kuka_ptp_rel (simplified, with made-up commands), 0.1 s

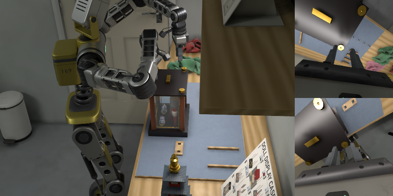R joints 99 48 -75 128 -72 103 -68, 315 -157 319, 0 0 -100, -49 -87 0, 39. L joints 122 11 -112 79 124 -83 63, 462 18 335, 0 0 -100, -5 100 0, 39. Torso joints 466. Base. Camera 217 -1663 1186, 4 84 -54, 99 -8 -6

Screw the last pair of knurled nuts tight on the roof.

R: PTP_REL {A1 0.01, A2 -0.07, A3 -0.23, A4 0.09, A5 -0.09, A6 -0.16, A7 -3.94}
L: PTP_REL {A1 0.12, A2 -0.27, A3 -0.61, A4 -0.22, A5 0.26, A6 0.55, A7 3.72}
